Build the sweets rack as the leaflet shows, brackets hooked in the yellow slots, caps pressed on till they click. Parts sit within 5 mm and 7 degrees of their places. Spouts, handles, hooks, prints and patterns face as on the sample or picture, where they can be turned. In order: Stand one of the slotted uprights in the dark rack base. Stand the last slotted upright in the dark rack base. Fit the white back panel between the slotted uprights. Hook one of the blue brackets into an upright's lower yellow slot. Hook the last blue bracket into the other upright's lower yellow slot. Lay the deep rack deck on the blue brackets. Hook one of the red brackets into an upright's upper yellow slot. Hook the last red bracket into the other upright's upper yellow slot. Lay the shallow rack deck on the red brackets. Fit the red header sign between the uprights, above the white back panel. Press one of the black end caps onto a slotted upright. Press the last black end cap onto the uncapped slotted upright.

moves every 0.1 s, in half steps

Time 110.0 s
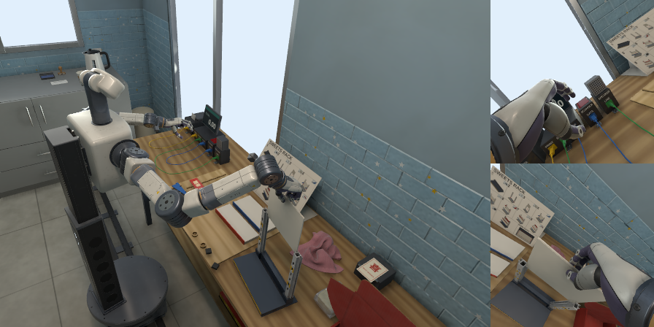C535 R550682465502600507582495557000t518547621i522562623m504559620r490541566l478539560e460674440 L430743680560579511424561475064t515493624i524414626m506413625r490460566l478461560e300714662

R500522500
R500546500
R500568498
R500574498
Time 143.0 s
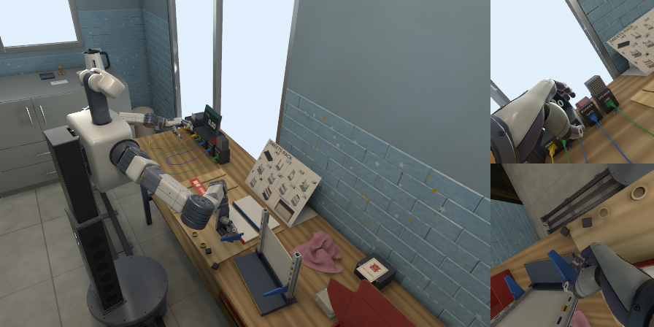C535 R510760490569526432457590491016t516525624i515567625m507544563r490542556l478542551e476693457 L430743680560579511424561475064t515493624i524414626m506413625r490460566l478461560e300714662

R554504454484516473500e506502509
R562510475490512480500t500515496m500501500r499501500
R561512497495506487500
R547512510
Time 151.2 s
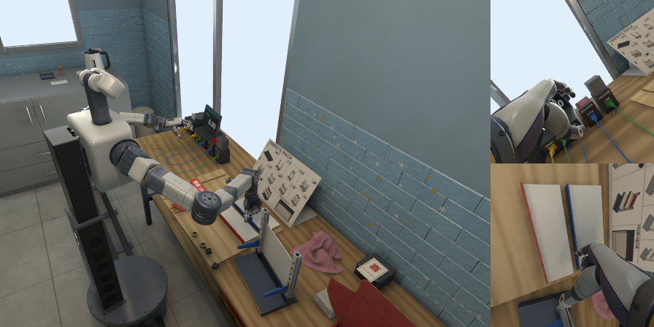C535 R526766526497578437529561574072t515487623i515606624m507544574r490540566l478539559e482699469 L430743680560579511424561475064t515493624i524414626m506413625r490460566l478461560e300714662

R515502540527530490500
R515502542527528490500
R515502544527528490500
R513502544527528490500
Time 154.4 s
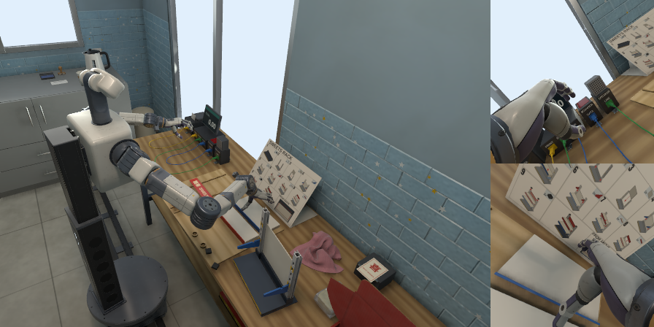C535 R535775558495600496581506558096t515467610i521625612m504625614r488625610l471619591e481709473 L430743680560579511424561475064t515493624i524414626m506413625r490460566l478461560e300714662

R500528500t500511509i500489509m500489509r500489509l502495505e501504506
R500530500t500508505i500494504l500497503
R502528500t500501500i500497501m500499500
R500528498t500494496m500499500
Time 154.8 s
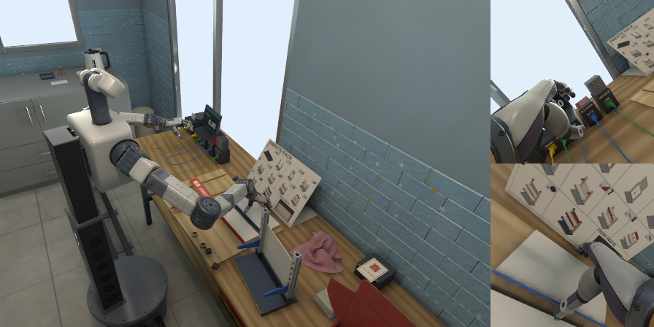C535 R535781558495600496581506558096t515476616i521616618m504617619r488617616l472614595e481710474 L430743680560579511424561475064t515493624i524414626m506413625r490460566l478461560e300714662

R500524500t500498499
R502520502t500502501
R505516503
R505514505t500504502
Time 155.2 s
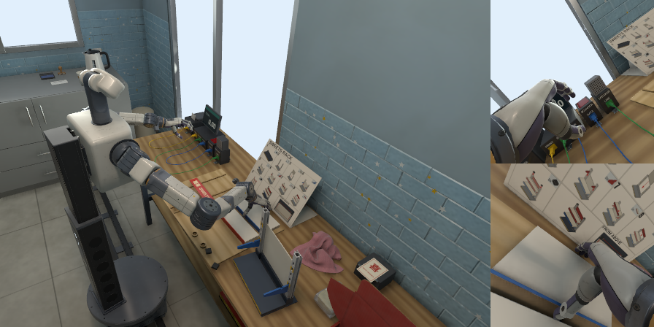C535 R536785558495600496581507558096t515476616i521616618m504616619r488617616l472614595e481712475 L430743680560579511424561475064t515493624i524414626m506413625r490460566l478461560e300714662

R507510505t500511504i500494503m500496501
Rt501521507i500489504m500492502r500494504l500494504
R502502502t500496499i500502500m500502500r500499501l501500500
Rt500492497r500502499l500502498
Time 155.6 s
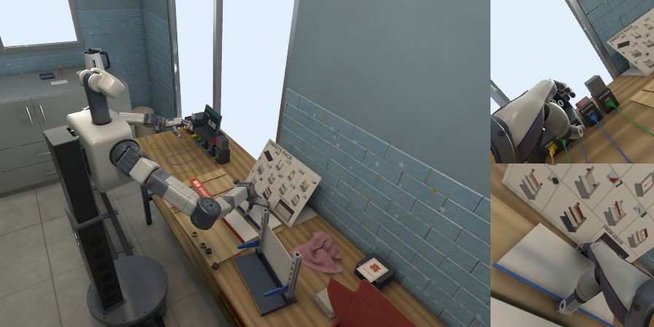C535 R537786559495600496581506558096t515481619i521614619m504614620r488615618l472613596e481713477 L430743680560579511424561475064t515493624i524414626m506413625r490460566l478461560e300714662

Rt500491497i500505498
Rt500499500i500497502m500497502r500494503l500496503
Rt500505502i500494503m500494503r500493504l500489507
Rt500506503i500493504m500494503r500494503
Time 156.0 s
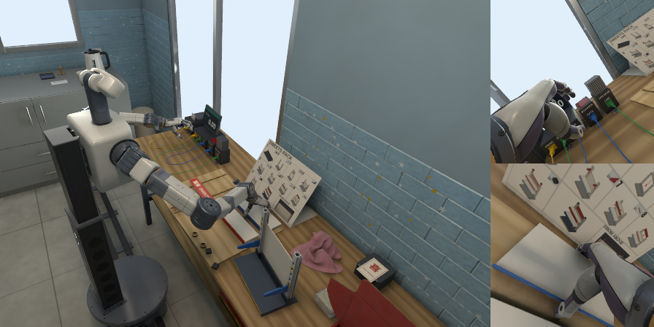C535 R537786559495600496581506558096t515479618i521613620m504612622r488611620l473603603e481713477 L430743680560579511424561475064t515493624i524414626m506413625r490460566l478461560e300714662

Rt500505502i500499500m500495503r500494502
Rt500498499m500496503r500495502l499495503
Rm500495502l499494503
Rt500510503i500495502m500498499r500501500l499506497
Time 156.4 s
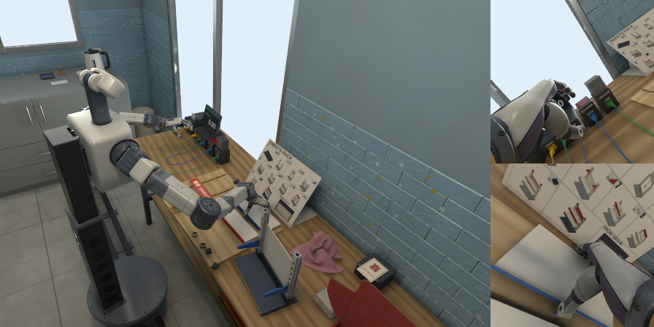C535 R537785559496600496581506558096t515478618i521612620m504609624r488606621l472597606e481713476 L430743680560579511424561475064t515493624i524414626m506413625r490460566l478461560e300714662

Rt500517505i500492503m500498499r500499500
Rt500512504i500495502m500500499r500498501l501506497
Rt499507502i500494503m500498501l500501499
Ri500492504r500494502
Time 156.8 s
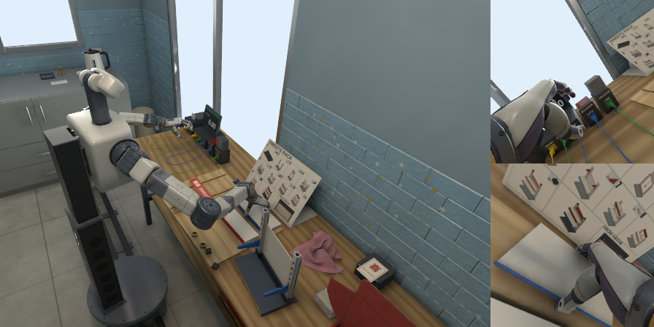C535 R537785559495600496581506558096t516486621i521613620m504609623r488610621l472603603e481713477 L429743680560579511424561475064t515493624i524414626m506413625r490460566l478461560e300714662

Rt498507502i500490504r500493502
Rt498508502i500489504r500492502
Rt498510502i500488504m500497500
R500496500
R500474500t497512502i500487504m500497500r501493502
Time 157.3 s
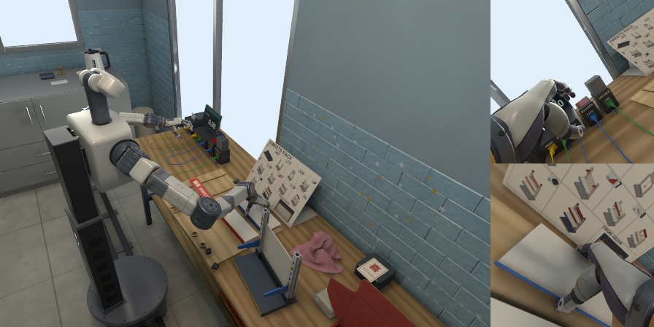C535 R537785559495600496581507558096t516485621i521613621m504608623r487609621l472603602e481713476 L430743680560579511424561475064t515493624i524414626m506413625r490460566l478461560e300714662

R497444496500502500500
R488416490496502501500t496514503i500486505m500496501r501492502
R473404479490504502500
R457406468484506503500t496516503i500485505r501491502
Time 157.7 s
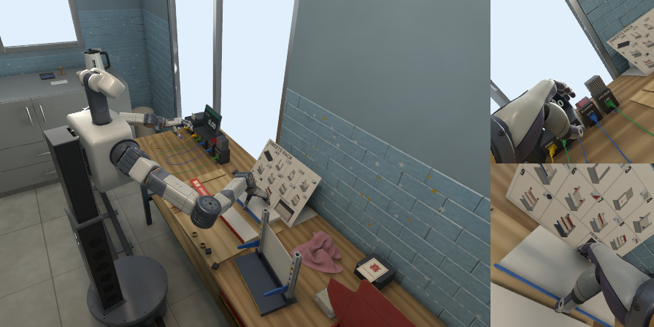C535 R533769556494599492583509555096t515484621i521612621m504607624r488609621l472603602e481707472 L430743680560579511424561475064t515493624i524414626m506413625r490460566l478461560e300714662

R446412458479508507500t497518503
R441416453477508507500t498519503i500484504
R443418451479508507500t498520503m500495500
R442418449483508506500t498520503i499483505m500494501
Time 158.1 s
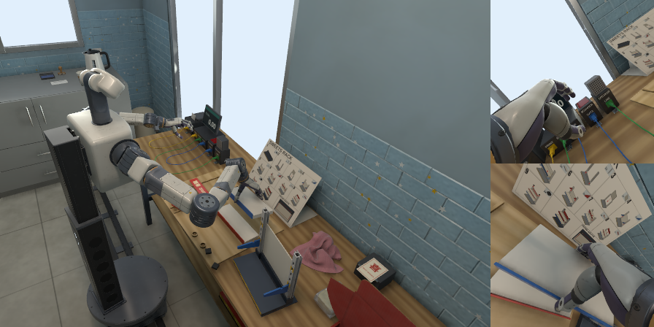C535 R521752546489597479585520549096t516486622i521612620m504608623r488610620l472603602e481699466 L430743680560579511424561475064t515493624i524414626m506413625r490460566l478461560e300714662

R442418447485508507500t497521503i499482505r501490503
R443418445487508507500
R442420441491508504500t497523503i500480506m501493501r501489503
R444424436493506504500
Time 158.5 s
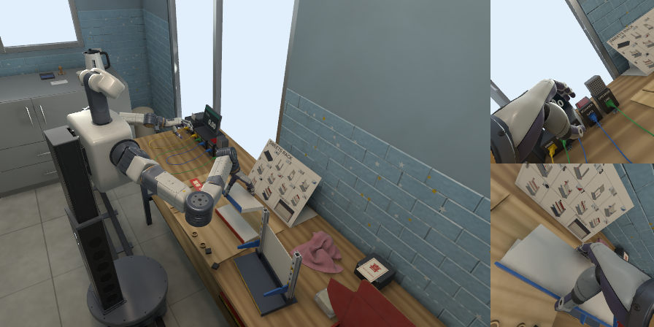C535 R510736535485595472587526542096t516486622i521613620m504608624r488610620l472603602e477690458 L430743680560579511424561475064t515493624i524414626m506413625r490460566l478461560e300714662

R447426432497506505500
R450430427501506504500t496522503i500479506r501488503
R452434420505506503500
R457440411506504501500e399420417
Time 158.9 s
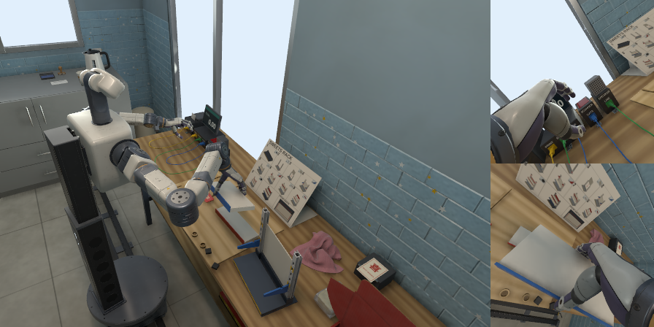C535 R500723520483595474588527539096t516486622i521613620m504608624r488610620l472603602e466676444 L430743680560579511424561475064t515493624i524414626m506413625r490460566l478461560e300714662

R465450403510504500500e374422418
R476466395516502499500e352430427
R491486389518502498500t495522502r501487503e344444437
R511506389518502496500e364464457
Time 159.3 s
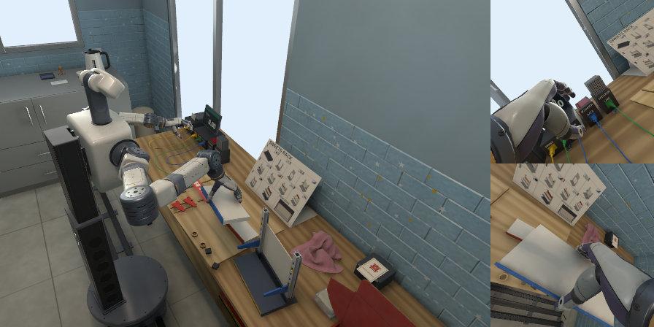C535 R496717499484598485589521541096t516486622i521613620m504608624r488610620l472603602e437662429 L429743680560579511424561475064t515493624i524414626m506413625r490460566l478461560e300714662

R529528394515502495500e398490472
R541544405513500493500
R547556414511500494500t494520502i499478506
R553562423509500494500
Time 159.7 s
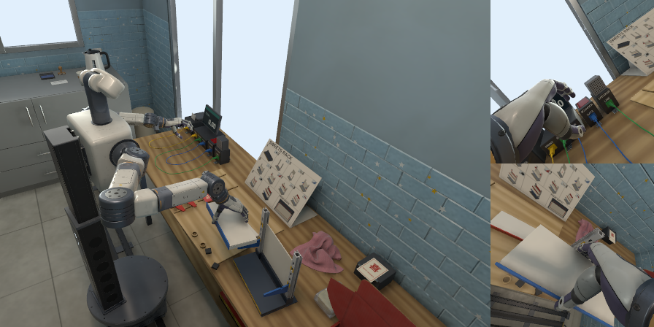C535 R504727480488599494590514542096t516486622i521613620m504608624r488610620l472603602e422662425 L430743680560579511424561475064t515493624i524414626m506413625r490460566l478461560e300714662

R557566431507500494500
R561570440503498493500
R562574444501498494500
R563576448501498494500
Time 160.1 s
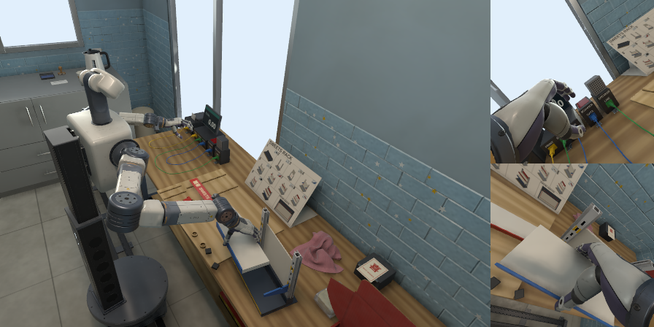C535 R516742468492600497590509543096t515486622i521613620m504608624r488610620l472603602e427666425 L430743680560579511424561475064t515493624i524414626m506413625r490460566l478461560e300714662

R563570450501500494500t495519502i500478506r501486504e542538505
R564558456501500496500
R562544462
R554528474500500498500r501484504
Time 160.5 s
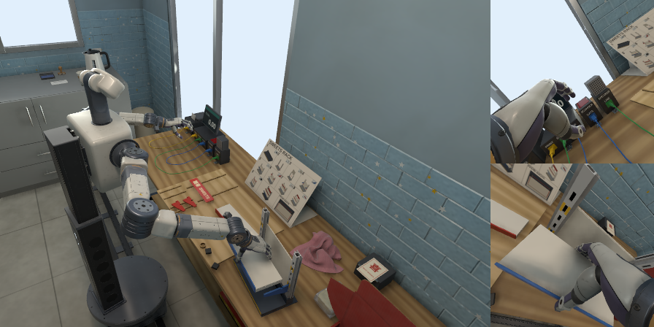C535 R529753459494600498590507544096t515486622i521613620m504608624r488610621l472603602e436673427 L430743680560579511424561475064t515493624i524414626m506413625r490460566l478461560e300714662

R540516485
R519506494
hold
hold
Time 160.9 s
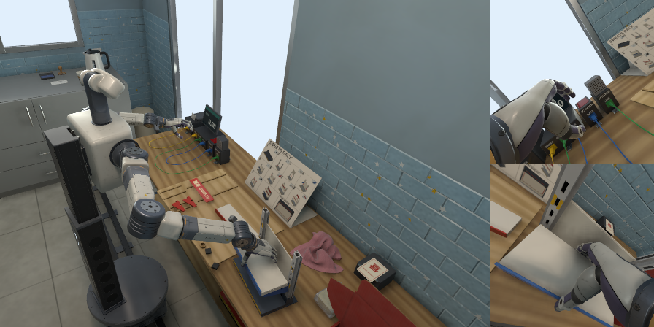C535 R533755458494600497590506544096t515486622i521613620m504608624r488610621l472603602e441675429 L430743680560579511424561475064t515493624i524414626m506413625r490460566l478461560e300714662

hold
R502504502504498499500
R503510504508498498500
R502516502
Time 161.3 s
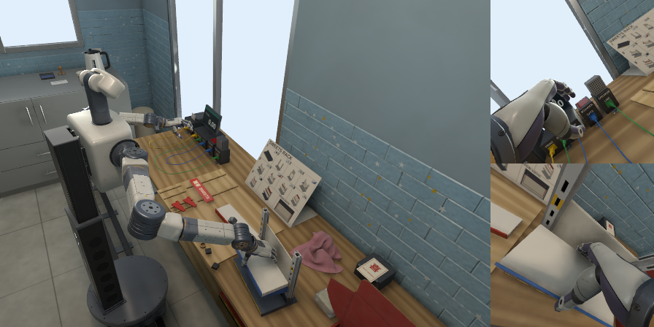C535 R533756458495600501589504545096t515486622i521613620m504608624r488610621l472603602e441676429 L430743680560579511424561475064t515493624i524414626m506413625r490460566l478461560e300714662

R500516500504500499500
R500516500i500477506m500492501r501483504
R498514500502500498500
R500508500
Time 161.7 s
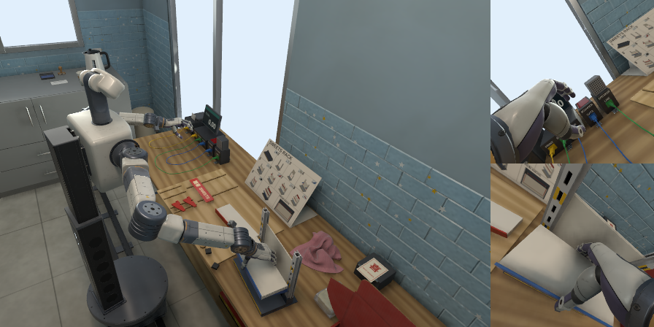C535 R533759458496600502589503545096t515486622i521612621m504608624r488610621l472603602e441677429 L430743680560579511424561475064t515493624i524414626m506413625r490460566l478461560e300714662

R500502500
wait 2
Rt498510502i500489504m500496501r501491503
Rt500501500i500500501m500500501r500500501
Rt500498500i500502499m500502499r500502499l500502499
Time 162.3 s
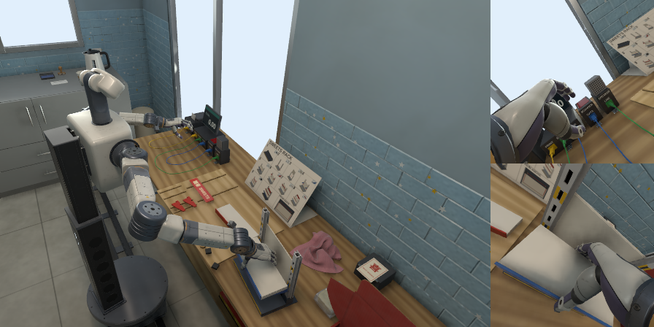C535 R533760458496600502589502545096t516484622i521616620m504609624r488611621l472603602e441678429 L430743680560579511424561475064t515493624i524414626m506413625r490460566l478461560e300714662

R498500500t499497499i500503497m500504497r500504497l500505497
Rt499493497i500508494m500508494r500507495l500508494
Rt499493495i500506494m500507496r500504497l500505497
Rt500497497i500500499m500501500r500500499
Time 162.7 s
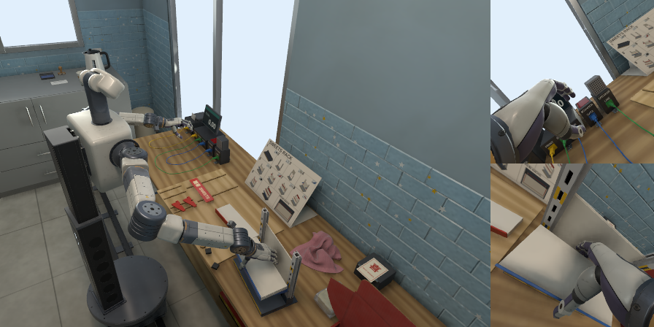C535 R533760458496600502589502545096t515477618i521621615m504616619r488616617l472611597e441677429 L430743680560579511424561475064t515493624i524414626m506413625r490460566l478461560e300714662

R502500500t500502500i500493504
Ri500493505
Rm500499501l500501499
R498498500501500496500
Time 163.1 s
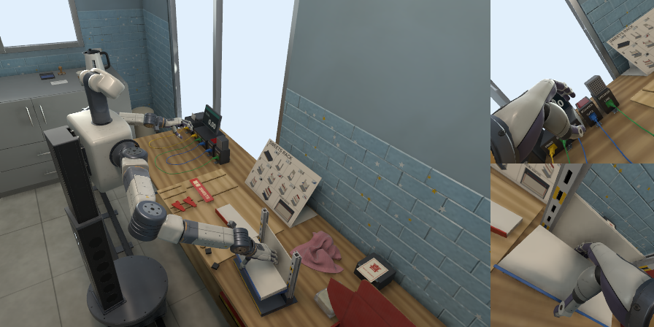C535 R533760458496600502589502545096t515479619i521614620m504614621r488615617l472611597e441678429 L430743680560579511424561475064t515493624i524414626m506413625r490460566l478461560e300714662

R496494499506500489500t500501500
R493490495508502480500
R491488494511502473500
R489486494512502471500
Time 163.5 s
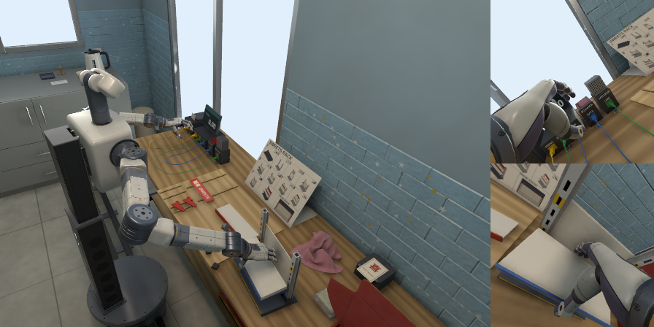C535 R532757458511599508589486544096t515480618i521614620m504614621r488615617l472612597e435679426 L430743680560579511424561475064t515493624i524414626m506413625r490460566l478461560e300714662

R489486494514502470500
R491486494514502468500
R491486494514502468500
R491486494514502468500
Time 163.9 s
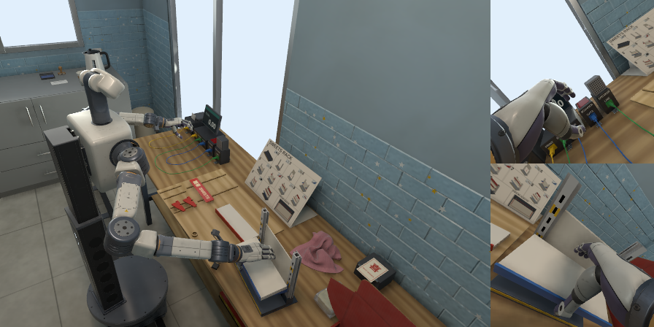C535 R531754457533593516584463540096t515480618i521614620m504614621r488615617l472612597e421691424 L430743680560579511424561475064t515493624i524414626m506413625r490460566l478461560e300714662

R491488494512502471500
R493492495511502475500
R496492499510500479500
R500496502507500486500
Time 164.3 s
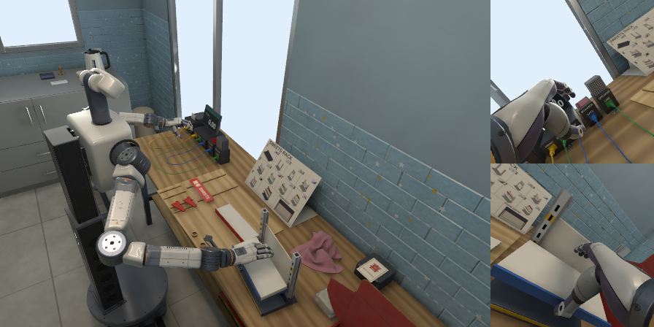C535 R530752456548585523577447536096t515480618i521614620m504614621r488615617l472612597e410709428 L430743680560579511424561475064t515493624i524414626m506413625r490460566l478461560e300714662

R507498505503500493500
R513500505
R518500506
R518502506
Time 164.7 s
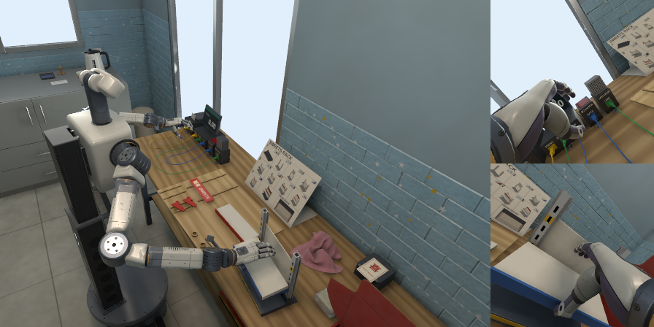C535 R533752457549584523576446536096t515480618i521614620m504614621r488615617l472612597e411712429 L430743680560579511424561475064t515493624i524414626m506413625r490460566l478461560e300714662

R516502507
R511500506
hold
R496496499t500501501
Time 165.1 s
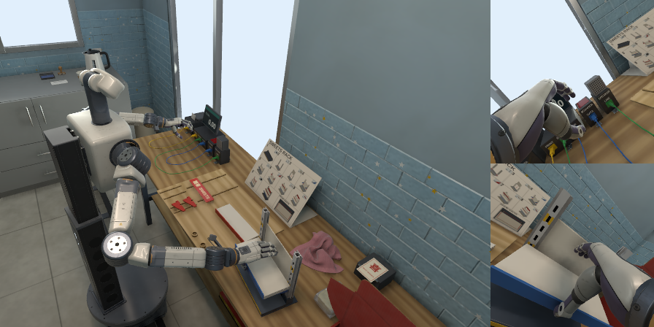C535 R535752458549584523576446536096t515479618i521614620m504614621r488615617l472612597e414712429 L430743680560579511424561475064t515493624i524414626m506413625r490460566l478461560e300714662

R482488494
R468478486t500502501
R461472480t500501500
R461472482
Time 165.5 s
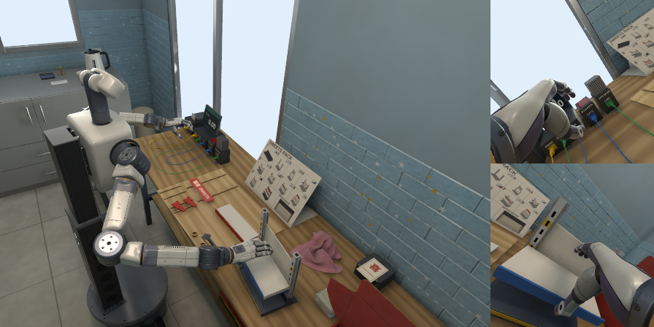C535 R529747455549584523576446536096t515481619i521614620m504614621r488615617l472612597e408710428 L430743680560579511424561475064t515493624i524414626m506413625r490460566l478461560e300714662

R468478484
R478484490t500499500
hold
R498498498
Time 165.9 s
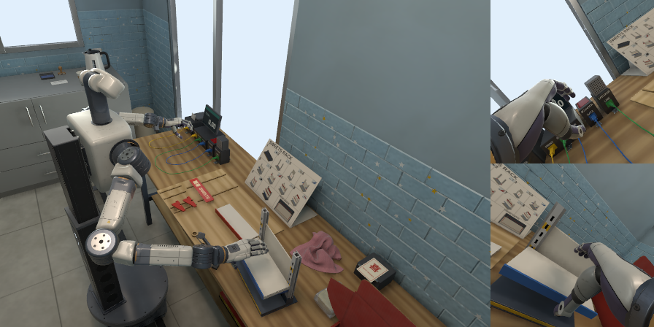C535 R525745454549584523576446536096t515480619i521614620m504614621r488615617l472612597e403708427 L430743680560579511424561475064t515493624i524414626m506413625r490460566l478461560e300714662

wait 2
Rt500501500i499499500m500499500
Rt500502501i498498501m500484501r500491503l500498502
Rt500504503i496495503m500453491r499464501l500482508
Rt500506503i495494503m501440469r501435478l505444503
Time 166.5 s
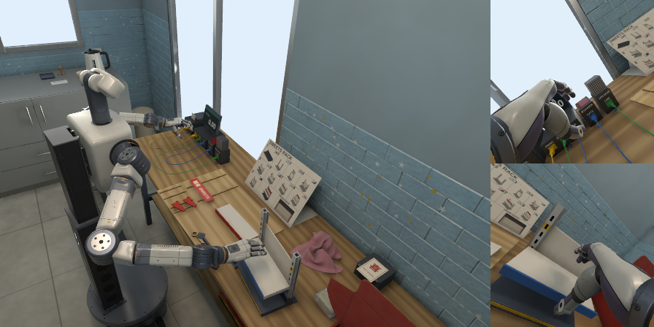C535 R525745454549584523576446536096t515482621i518611622m504578617r487588619l472598604e403708428 L430743680560579511424561475064t515493624i524414626m506413625r490460566l478461560e300714662

Rt500506503i496494503m502453456r502440455l507432475
Rm502478466r501468453l505454455
Rm501494484r501491476l501485465
Rm500499494r501499490l501499486
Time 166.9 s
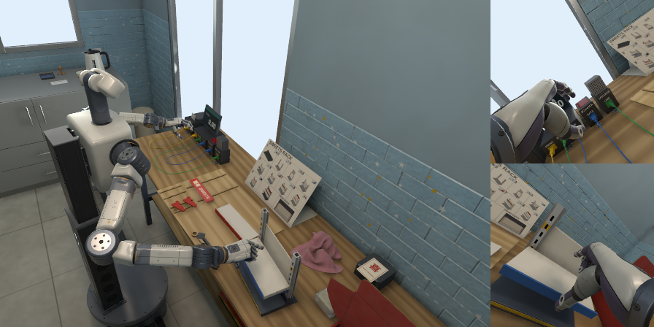C535 R525745454549584523576446536071t515487623i515604624m506544576r490540571l478539564e403708428 L430743680560579511424561475064t515493624i524414626m506413625r490460566l478461560e300714662

Rr501500495l501500498
R498500502498496500500t500512501i500488501l501500496
R494500509496488501500
R491498516492478502500t500514500i500487500
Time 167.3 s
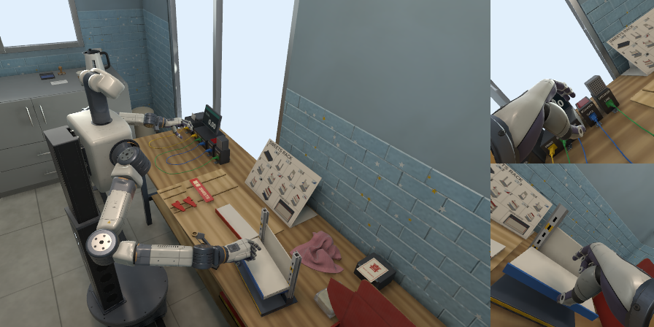C535 R524745455548585524574447541054t515499624i515592626m506544574r490540566l479539560e403709428 L430743680560579511424561475064t515493624i524414626m506413625r490460566l478461560e300714662

R488498521490470502500t500513500i500489500
R485498526488466502500t500514500i500488500
R483498528488464502500t500513500i500488500
R483498528488462502500t500504500i500497500e528490496
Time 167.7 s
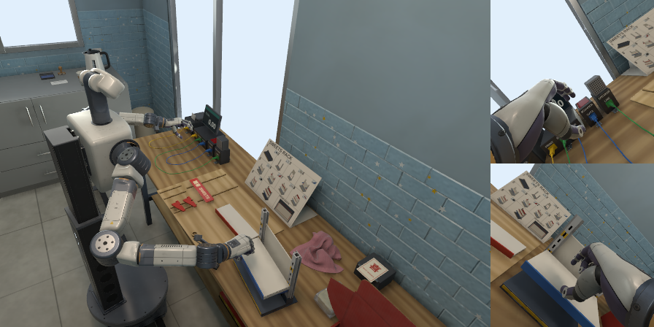C535 R521745460540587527563452561031t515515624i515578625m506544574r491540566l479539559e406710428 L430743680560579511424561475064t515493624i524414626m506413625r490460566l478461560e300714662

R483498528488460502500t501513499i501488499m500500498r500500498l500501499
R481500528488460501500t500502500i500497500m501500500r499500500l500501500
R482500530490460500500t500502500m500500501l500500501
R482500530490462500500r500500501
